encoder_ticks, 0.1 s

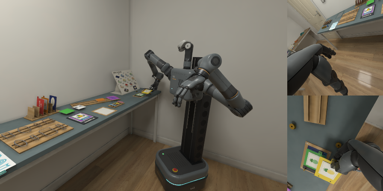R joints 125 68 112 113 -105 -77 9, 161 -524 865, 87 35 -35, -29 -21 -93, 0, tips 17 41 123, 24 53 125, 6 52 124, -14 43 56. L joints -17 66 56 130 83 -98 17, 385 468 1045, 0 0 -100, -100 0 0, 96, tips 17 13 122, 29 -106 123, 6 -107 125, -18 -107 121. Torso joints 540. Base. Camera 814 1023 1257, -34 -90 -27, -94 34 3
3471,2821,3319,3329,858,1171,2152,0,17,41,123,24,53,125,6,52,124,-14,43,56,1857,2799,2687,3532,2991,928,2241,96,17,13,122,29,-106,123,6,-107,125,-18,-107,121,540,0,0,2048

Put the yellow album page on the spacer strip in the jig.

3471,2787,3352,3316,874,1196,2195,0,23,76,103,22,31,114,6,34,113,-13,43,56,1857,2799,2687,3533,2991,928,2241,96,17,13,122,29,-106,123,6,-107,125,-18,-107,121,540,0,0,2048
